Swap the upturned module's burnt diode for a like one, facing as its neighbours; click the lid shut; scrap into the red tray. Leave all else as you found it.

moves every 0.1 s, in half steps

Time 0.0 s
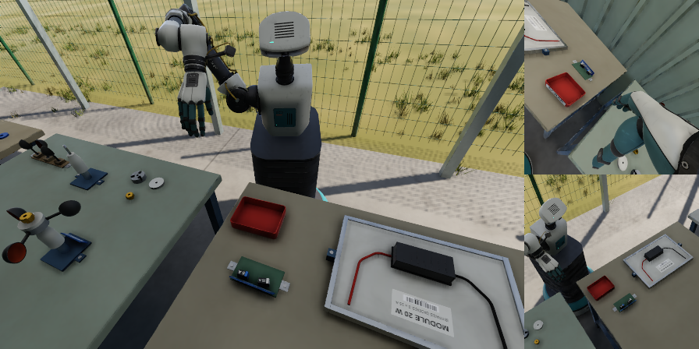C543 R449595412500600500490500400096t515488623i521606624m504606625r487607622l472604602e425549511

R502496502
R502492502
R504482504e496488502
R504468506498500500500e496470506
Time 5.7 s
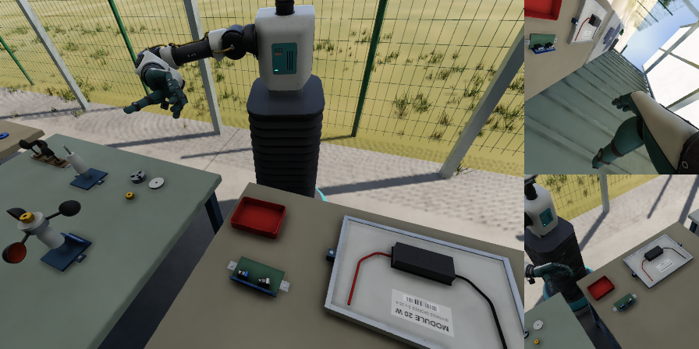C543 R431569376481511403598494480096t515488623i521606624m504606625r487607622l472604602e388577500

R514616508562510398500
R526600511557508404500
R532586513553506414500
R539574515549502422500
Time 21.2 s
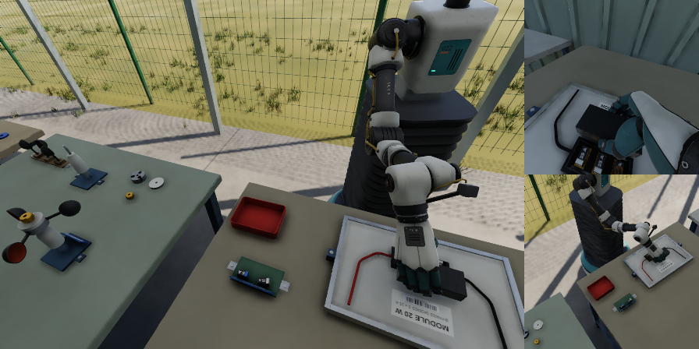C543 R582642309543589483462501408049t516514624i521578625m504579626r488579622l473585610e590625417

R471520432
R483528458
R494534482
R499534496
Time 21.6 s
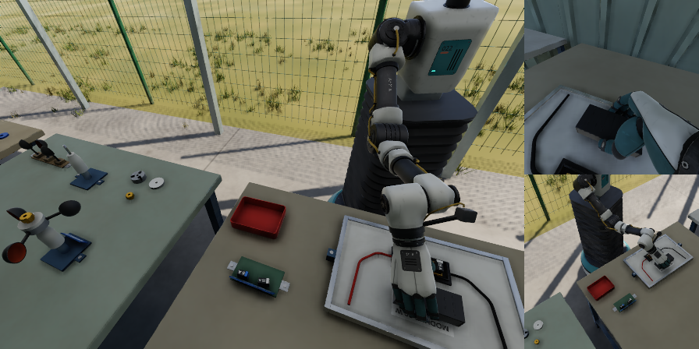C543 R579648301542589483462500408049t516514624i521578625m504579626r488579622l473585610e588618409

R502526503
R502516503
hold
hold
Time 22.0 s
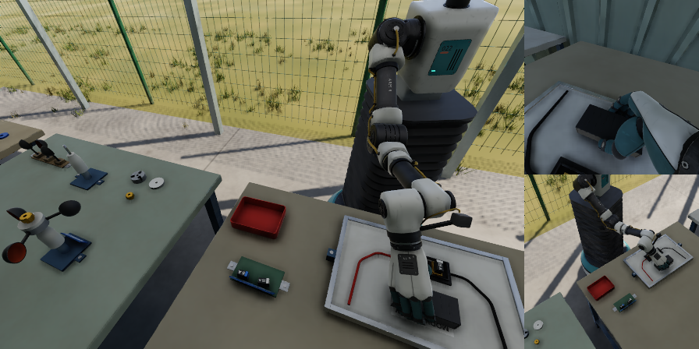C543 R579651301542589482462500408049t516514624i521578625m504579626r488579621l473585610e588618410

hold
Rt500526495i499485498m500492498r500497500
Rt500499500i500499500m500499500r500499500
R501496502t500498500i500502500m500502500r500502500l500502500
Rt500497500i500504500m500504500r500505500
Rt500491499i500511500m500511500r500511500l500507498
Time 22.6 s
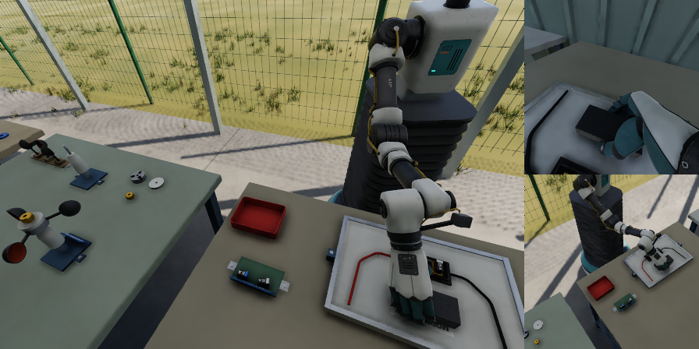C543 R579651301542589482462500408057t516510624i521582626m504582626r488582621l473587610e588618410

Rt500487500i500515500m500514500r500516500l500512496
Rt500492500i500508500m500508500r500516499l500509497
Rt500499500r499513499l500502499
Ri500498500r499501500l500496502
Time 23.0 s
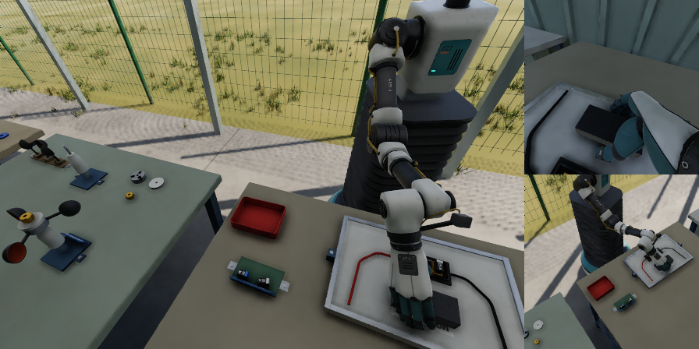C543 R579651301542589482462500408076t515501624i521592626m504592626r488600621l473594607e588618410

Rr500493501
R502486503
R502472503r500495500
R500454507
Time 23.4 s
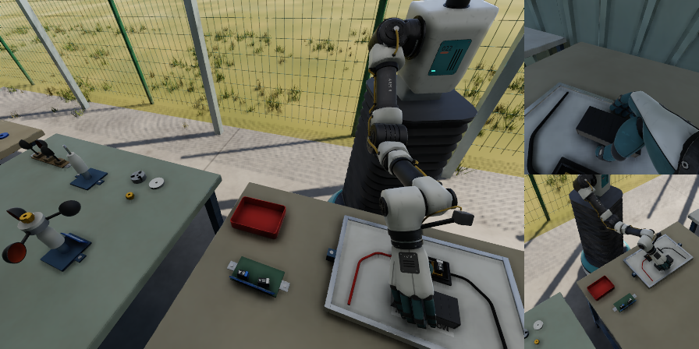C543 R579649302542589482462500408075t515502624i521591626m504592626r488592622l473593608e588618410

R499442518
R493448543499500498500
R485466579498500494500
R478484610497500492500
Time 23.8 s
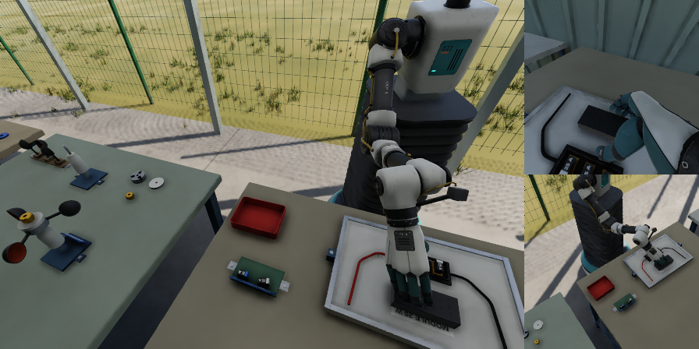C543 R577641311544588481461500408075t515502624i521591626m504592626r487592621l473593608e585623415

R476492621497500492500
R482494602498498494500
R489496566499498496500
R497498532
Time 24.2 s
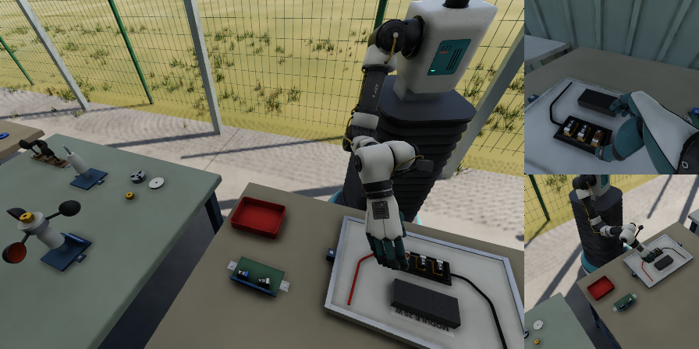C543 R573640328547586480461499408075t515502624i521591626m504592626r487592621l473593608e576633431

R501498512
hold
hold
Ri500501500m500498499
Rt499497501i498504500m500485496r500493500l500499500
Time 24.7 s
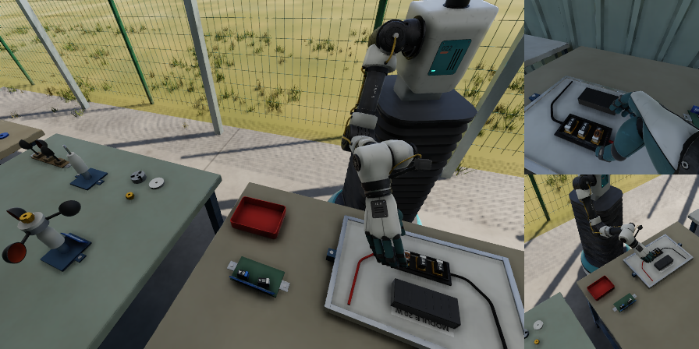C543 R573640329547586480462500408075t515502624i521591626m504591626r487592621l473593608e575634432

Rt499492500i496509499m501465482r501469490l502481503
Rt500489499i495512498m501460464r502452467l506456491
Rt500490498i496510498m502471456r502461451l507449465
Ri498505499m501487470l503470452
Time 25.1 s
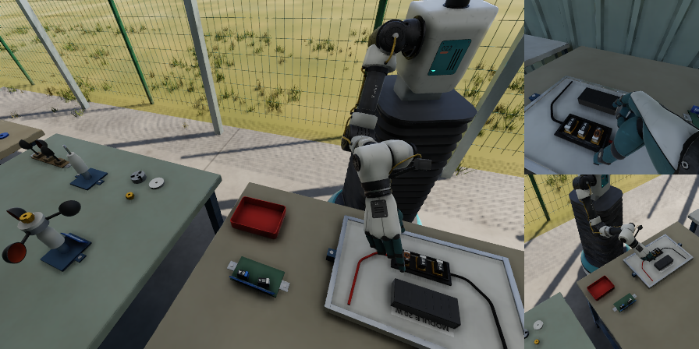C543 R573640329547586480462500408070t515491624i516605624m505547589r489543588l478546596e575634432

Rl501493465
Rm500499496l499503487
Rr500500498l501500498
Rr500500498l500500498
Rr500500498
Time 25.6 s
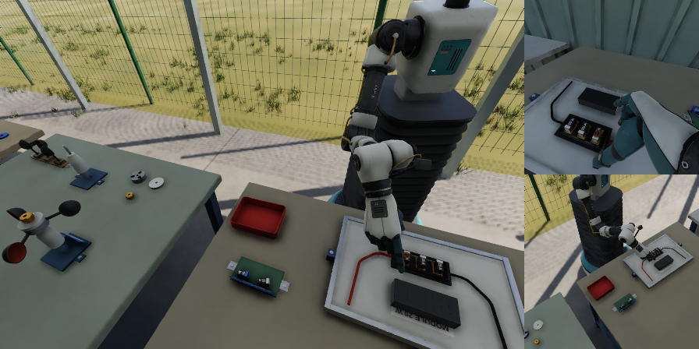C543 R573640329547586480462500408072t515488623i516606624m506543575r490540569l478539561e575634432

Rr500500498l500500498
Rr500500498
Rr500500498
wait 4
Rt500515502i499491502
R504498502t500518502i499489502
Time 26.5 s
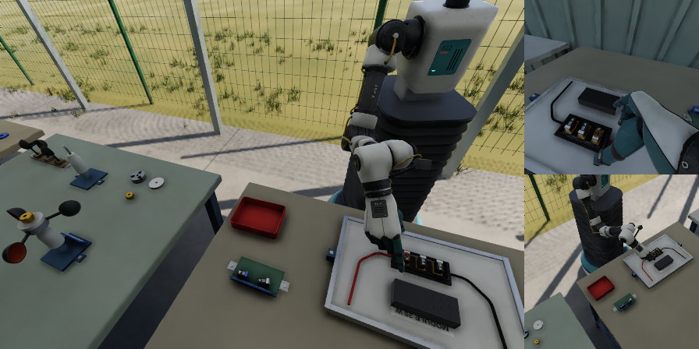C543 R573640329547586480462500408061t515496624i515600625m506543575r490540567l479539560e575634432

R510502503t500515501i500487501
R516508501t500511500i500489500
R520510500t500512500i500490500
R523512500t500512500i500490500
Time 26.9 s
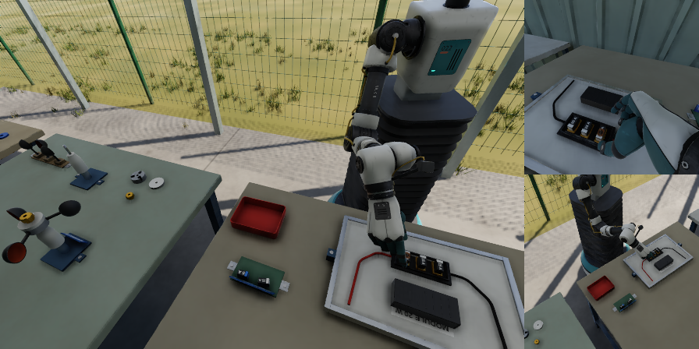C543 R576642329547586480462500408036t515513625i515585626m506543575r490540567l479539560e578635433

R523512500t500505500i500490500
R521510502t500502500i500491500
R516508501t500502500
R511508502t500499500
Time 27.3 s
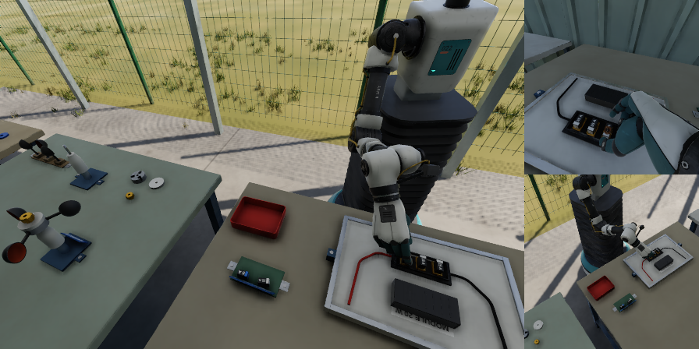C543 R579645329547586480462500408027t515517625i515575626m506543574r490540567l479539560e582636433

R506512501t501508499i501490499m500500499r500501498l500501499
R504516502t500501500i500499500m501500500r500501499l500501500
R501518502i500502500
R501518502t500498500m500500501
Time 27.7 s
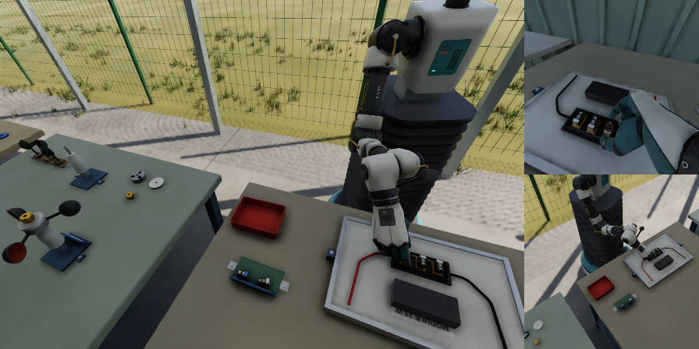C543 R579648329547586480462500408023t515520624i515573626m507543574r490541566l478540559e582637434

R503514500
hold
R504500502
hold
hold
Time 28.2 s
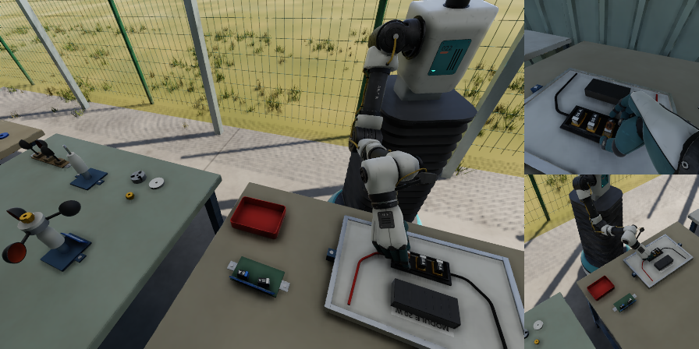C543 R579650329547586480462500408025t515519624i515575626m506543575r490541566l478540560e583637435

R501496502
hold
Rt500505500i500494500
R501496502
Rt500505500i500494500
Rt500504500
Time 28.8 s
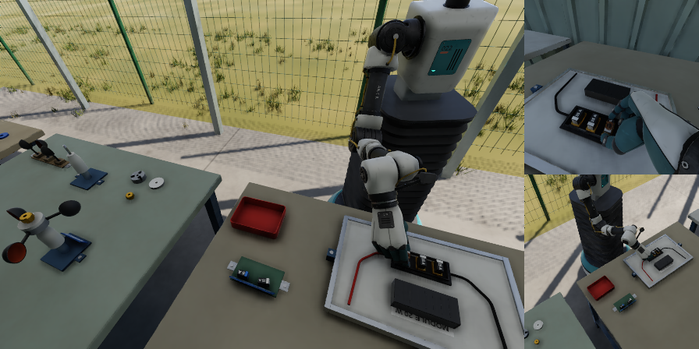C543 R579650329547586480462500408017t515524624i515569626m506543575r490541566l478540560e583637435

Rt500504500i500500499
Ri500495499m500500499
Rt500506498i500492498m500500498r500500499l501500499
Rt500506498i500491498m500500497r500500498l501500498
Rt500507498i501490498r500500497
Rt500509498m500500498l500500498
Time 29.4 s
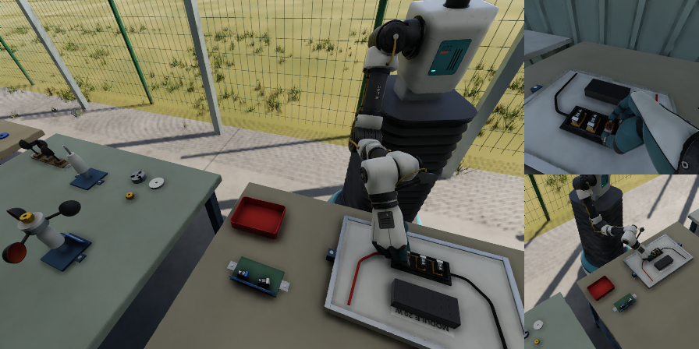C543 R579650329547586480462500408013t515527624i515565625m506543572r490541564l479540558e583637435

Rt501510498i502489498m500500498r500500498l500500498
Rt501511498i502488497
Rt501512497i502486496m500500498r500501499
Rt501513497i502485496r500501499l500500499
Rt501514496i502484495
Rt501516496i502483495r500500499
R502494503t501517495i502482494
R502488503t501518495i503481494m500501499r500500499
R501480502t502519494i504480493l500501499
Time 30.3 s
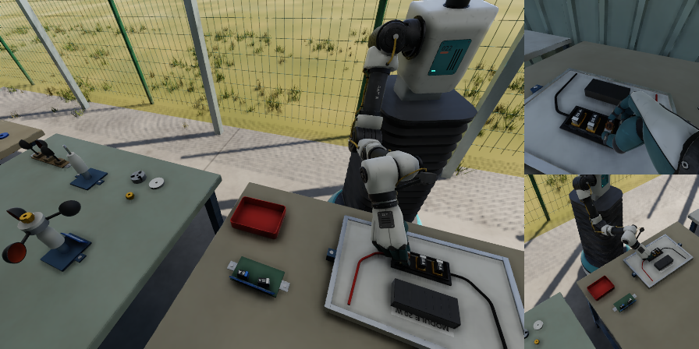C543 R579650329547586480462500408012t515528624i515565625m507544569r490541561l478540555e583637435

R501468502i504478492m500500499
R501454502499500498500t503520494i504477492m500500499
R501454504t502522493r500501499
R501468502t502523492i503476491m500500499l501500499
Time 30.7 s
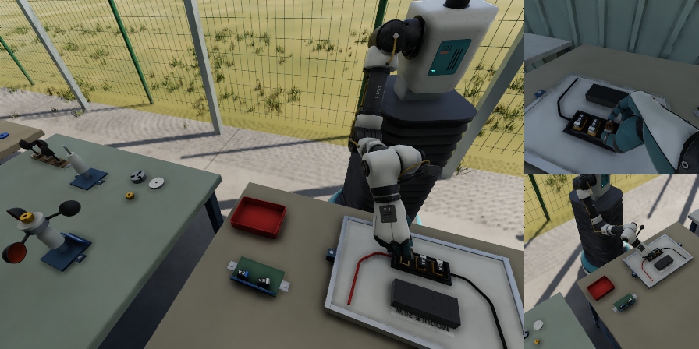C543 R579644329548586480462500408012t515528624i517565625m507544567r490541560l478541554e582636433

R502480499t503524491i503475490
R503488500
Rt503526491i502473489m500500499r500500499
Rt504526491i500472488
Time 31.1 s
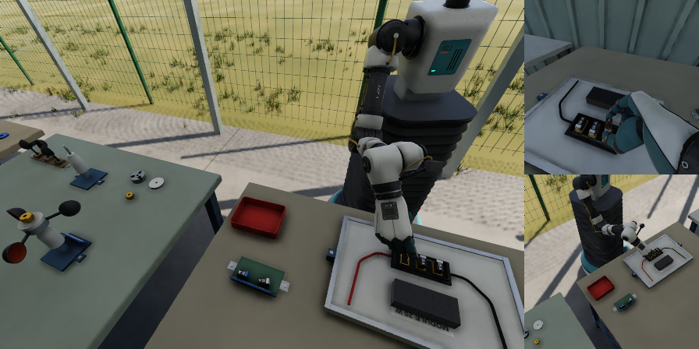C543 R579641329548586480462500408010t513529623i526564626m507544566r490542559l479541554e582635432

Rt507527490i495471487l500500499
Rt512528489i492472485m500500499r500500499
R501496502t513530488i501470485
R500488503
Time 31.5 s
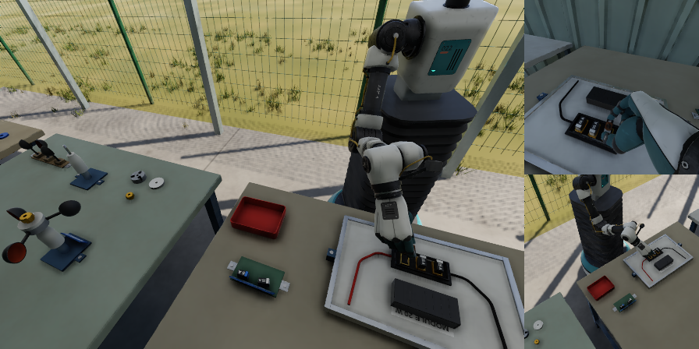C543 R579641329548586480462500408012t517527624i517563625m507544565r490542558l479541553e582635432

R494476505t505534486i504470486r499501499
R475452514499498498500t501535485m500501499l500501499
R449436526498498497500i506469485
R419434542496496495500t499536484i506468484r500500499
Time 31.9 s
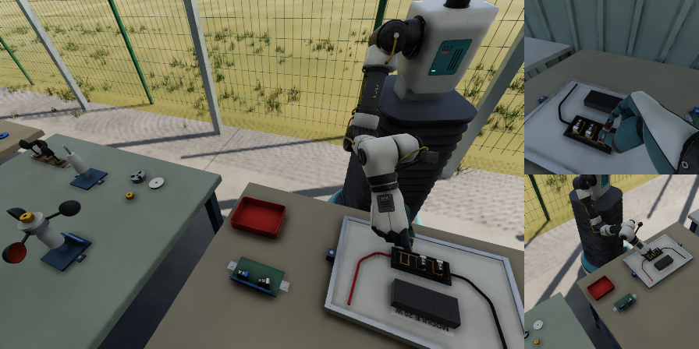C543 R575634331549585480462500407012t521527624i515563625m507545564r490543557l478541552e575633432

R394448552497494492500t500537483i507467483m500500499
R382470559497492490500t500538483i507466483
R379486562497492490500t500539482i507465481
R380496561497492490500
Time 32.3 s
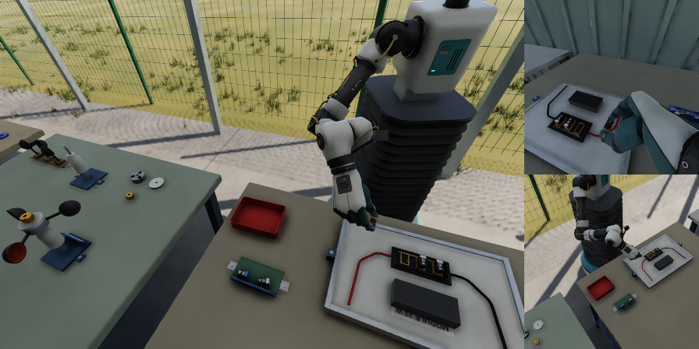C543 R553628341554582481466500406012t520528624i515563625m507545563r490542557l478542552e543622447

R382496559496492491500
R379496559497494490500t500539482i508464481m500500499r500501499l500500499
R380498561498494491500
R377496560498494491500
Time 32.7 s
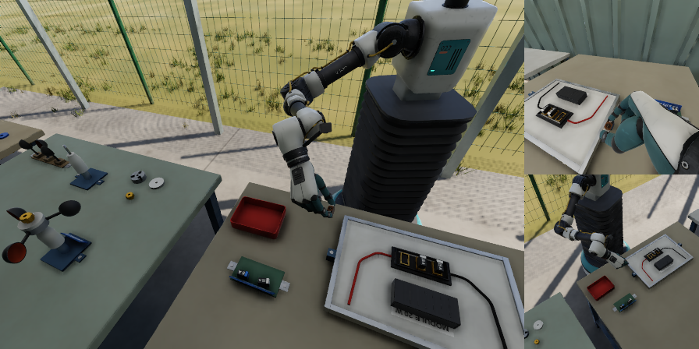C543 R533628351559578482470500404012t519527624i515563625m507545563r490543556l478542551e522599464

R379496559496492491500
R379494559496494491500
R382496559497492490500t500539481
R391494555498492491500
